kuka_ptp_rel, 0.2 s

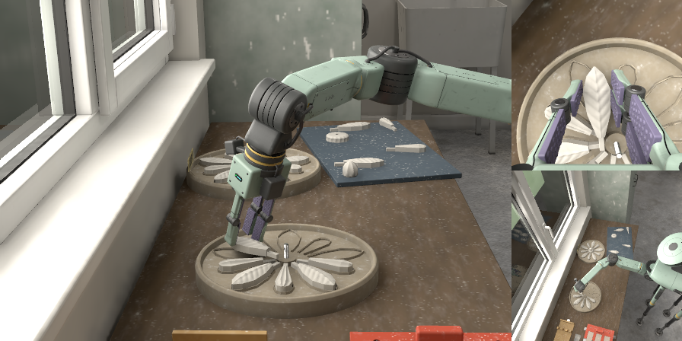R joints -11 104 -94 69 -95 96 109, 739 412 62, 32 -14 -94, -51 -86 -4, 35. Torso joints 618. Base. Camera 268 1576 582, 34 -89 -31, -94 -35 -3

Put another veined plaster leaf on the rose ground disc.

PTP_REL {A1 -0.09, A2 0.52, A3 0.07, A4 -0.47, A5 -0.34, A6 -0.74, A7 -5.79}
GRIP(24.9)
